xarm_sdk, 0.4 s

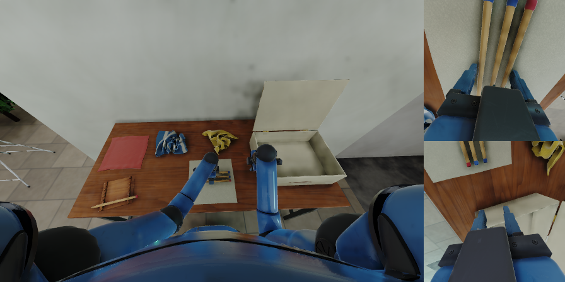R 447 -235 184, 27 -3 -96, 96 0 27, 40. L 459 -13 16, 0 0 -100, -100 1 0, 76. Base. Camera 104 -3 874, 60 -2 -80, -4 -100 0
right.set_servo_cartesian([446.8, -235.3, 184.5, 164.3, 1.9, 89.3])
right.set_gripper_position(364)
left.set_servo_cartesian([458.7, -13.5, 15.9, -179.8, 0.0, -90.4])
left.set_gripper_position(689)
base.move(0.0, 0.0, 0.0)

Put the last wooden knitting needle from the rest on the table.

right.set_servo_cartesian([446.6, -235.3, 184.6, 164.3, 1.9, 89.3])
left.set_servo_cartesian([458.8, -13.4, 15.9, -179.9, 0.0, -90.4])
left.set_gripper_position(617)
base.move(-0.1, 0.2, 0.0)
